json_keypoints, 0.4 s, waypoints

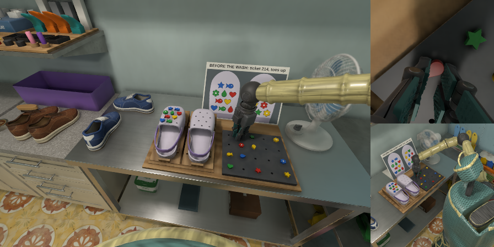R 731 11 46, 0 0 -100, -67 -74 0, 17. Base. Camera 127 32 614, 68 29 -67, 39 -92 0
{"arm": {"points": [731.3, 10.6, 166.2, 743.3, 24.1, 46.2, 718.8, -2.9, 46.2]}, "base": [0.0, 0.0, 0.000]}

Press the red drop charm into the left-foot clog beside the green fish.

{"arm": {"points": [731.0, 11.2, 216.2, 742.9, 20.4, 96.1, 719.2, 0.7, 96.2]}}
